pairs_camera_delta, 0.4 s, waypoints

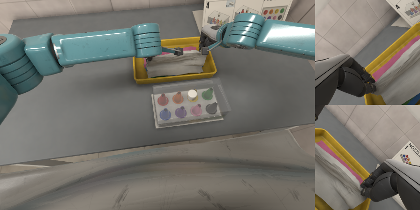R 174 -211 584, -2 31 95, -18 -94 30, 0, tips 13 42 124, 21 50 126, 4 55 124. L -31 -186 570, -2 32 95, 16 94 -31, 0, tips 16 -37 125, 22 -50 126, 4 -45 124. Base. Head -9 66. Camera 546, 0 -41 -91

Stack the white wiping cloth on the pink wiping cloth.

R: position x=-6 y=-24 z=+48 rotation rx=+0.1 ry=+0.0 rz=+0.0 thumb thumb_x=+6 thumb_y=+29 thumb_z=-15 index index_x=-3 index_y=-22 index_z=-11 middle middle_x=+1 middle_y=-6 middle_z=-3 | L: position x=-7 y=-24 z=+49 rotation rx=-0.1 ry=+0.1 rz=+0.1 thumb thumb_x=+3 thumb_y=-34 thumb_z=-17 index index_x=-4 index_y=+22 index_z=-11 middle middle_x=+1 middle_y=+7 middle_z=-4 | base forward=+0 left=+0 turn_left=+0.0 | head pan=-0.1 tilt=+0.0
